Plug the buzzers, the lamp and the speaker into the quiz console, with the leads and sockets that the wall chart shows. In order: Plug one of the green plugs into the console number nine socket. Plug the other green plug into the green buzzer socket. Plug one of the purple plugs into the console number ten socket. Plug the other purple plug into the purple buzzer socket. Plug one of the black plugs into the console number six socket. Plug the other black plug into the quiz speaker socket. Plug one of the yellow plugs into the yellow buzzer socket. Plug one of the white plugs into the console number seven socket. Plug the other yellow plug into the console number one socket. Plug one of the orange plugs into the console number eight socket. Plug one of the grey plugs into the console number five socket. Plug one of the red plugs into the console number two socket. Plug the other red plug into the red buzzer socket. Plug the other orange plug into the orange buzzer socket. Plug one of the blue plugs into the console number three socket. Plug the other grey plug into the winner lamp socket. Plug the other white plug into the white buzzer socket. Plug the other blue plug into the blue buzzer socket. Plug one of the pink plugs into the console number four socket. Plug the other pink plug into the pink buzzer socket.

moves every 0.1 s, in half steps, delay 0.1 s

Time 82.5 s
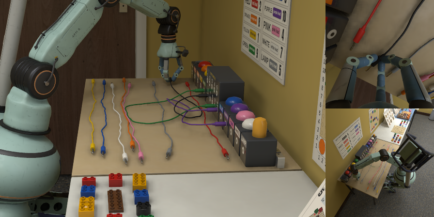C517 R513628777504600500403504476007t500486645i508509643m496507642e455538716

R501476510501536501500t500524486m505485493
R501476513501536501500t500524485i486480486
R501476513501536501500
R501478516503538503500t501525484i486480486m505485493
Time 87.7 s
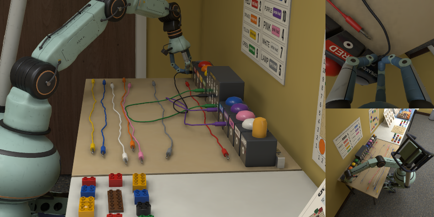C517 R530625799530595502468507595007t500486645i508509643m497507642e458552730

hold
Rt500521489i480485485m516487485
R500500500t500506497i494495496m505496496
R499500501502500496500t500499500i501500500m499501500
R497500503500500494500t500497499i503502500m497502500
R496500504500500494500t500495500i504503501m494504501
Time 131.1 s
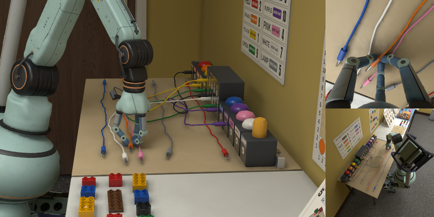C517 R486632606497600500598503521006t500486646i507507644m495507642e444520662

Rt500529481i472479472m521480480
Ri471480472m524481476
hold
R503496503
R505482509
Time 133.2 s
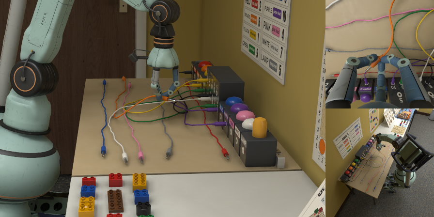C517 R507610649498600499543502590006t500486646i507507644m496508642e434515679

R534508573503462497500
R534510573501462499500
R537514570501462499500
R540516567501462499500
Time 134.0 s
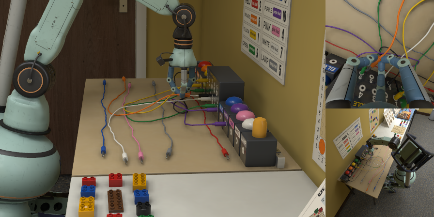C517 R523616679499600499487501599006t500486646i507507644m496508642e444520682

R533528526501480499500
R525522518t500527483i473481475m522482479
R517514509501498499500t500522488i479484483m517485486
Rt500521488m516486486
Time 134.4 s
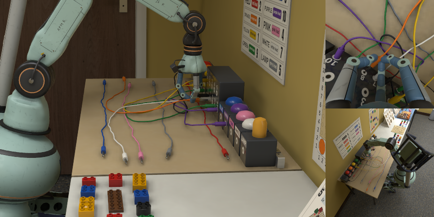C517 R531622685499600500472500596006t500486646i507507644m496508642e452524683

hold
hold
R506504500
R511506500
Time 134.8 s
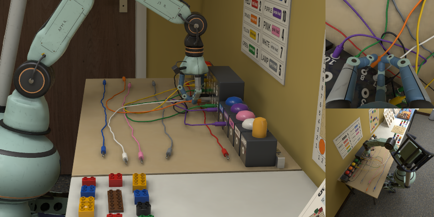C517 R532623686500600500471500596006t500486646i507508644m495508643e453525683

R516506499499498501500
R514502500
R510500502500500500500
R504500502
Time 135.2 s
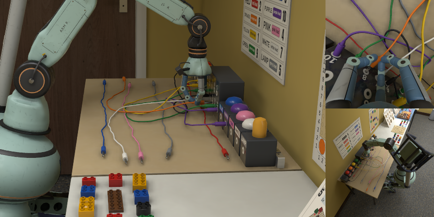C517 R535624685499600499471500596006t500486646i507508644m495508643e456526683

hold
hold
R508500500
R516500502
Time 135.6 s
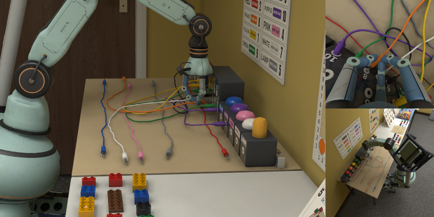C517 R535624686499600500471500596006t500486646i507508644m495508643e456527683

R518500502501500499500
R518500502500500494500t500523487i477483481m517485485
R518500502502500484500t500525484i474482476m520483481
R516500502502500476500t500528482i471480473m523481478
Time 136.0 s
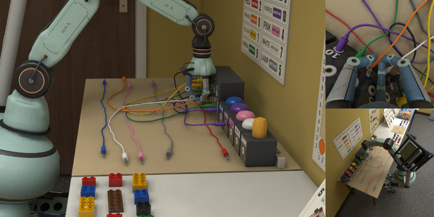C517 R538624686502600500471501596006t500486646i508508645m496508642e458528683

R518498502503500472500t500529480i469479470m523480476
R521498502502500470500
R523500500501500475500i470479471m524480476
R521498502502500482500
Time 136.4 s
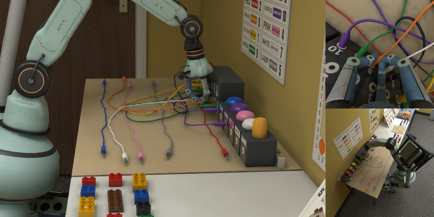C517 R540624686520598502471504596006t500487645i508508644m497508642e452524683

R511498500
R501498501
R500500500500500497500
hold
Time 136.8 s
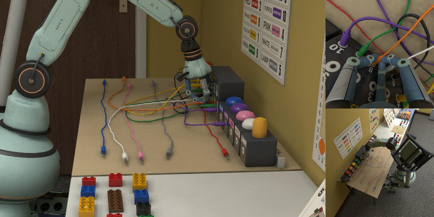C517 R541624686526597502472505596006t500487645i507508644m497508643e449522683

hold
R500498500500500497500t500529481i470479472m524482475
R499498501500500494500t500521487i478484481m516486484
R496500501500500492500t500504497i497495496m499497498
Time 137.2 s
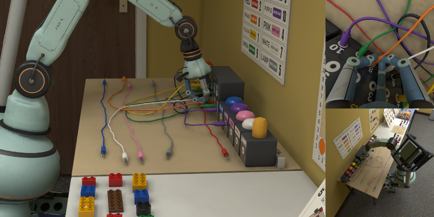C517 R541624686527596502472506596006t500487645i507508644m497508643e449522683

R494500503502500490500t500492501i511503502m485505504
R494500503502500490500t500490501i513504502m484505504
R491498503502500490500t500490501i514504503m486504504
R490484501t500495501
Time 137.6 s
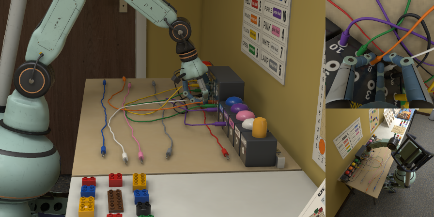C517 R540624687533594503472507596019t500480646i513509645m487510645e446520683

R490466501500500497500t500499500i503501501
R484446504t500501500
R479432512500498500500m499500500
R470432532494488503500t500501500i499500500
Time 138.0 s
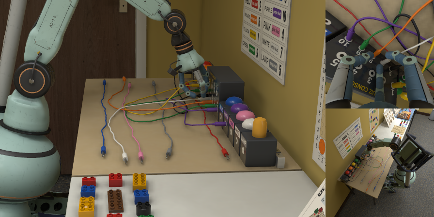C517 R537615687536593503472507596032t500476647i521512647m480512647e439517683

R465444550491478505500
R466464563490470507500
R467484573489466508500
R467496578489466508500
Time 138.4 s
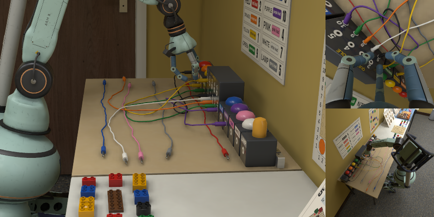C517 R530605699532595503456512589031t500476647i520512647m480512647e430514683

R467498578489466508500
R469498577490466507500
R469502577490466507500
R469502577491464508500
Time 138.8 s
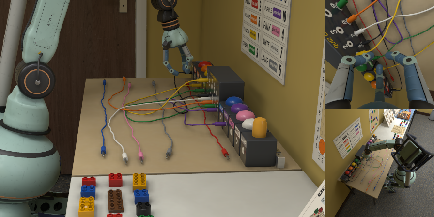C517 R523604714527596502437516576031t500476647i520512647m480512647e430514685

R469500577491464508500
R469500577493464510500
R469500577493466510500
R469502577494466508500
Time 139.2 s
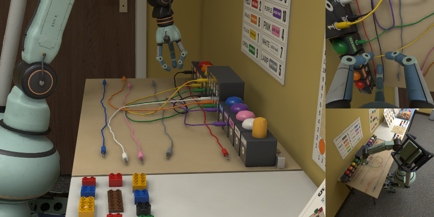C517 R516605730521598501418517555031t500476647i520512647m480512647e433516687

R469506577494464508500
R469512577494464508500
R471518574494464508500
R472526572497464508500
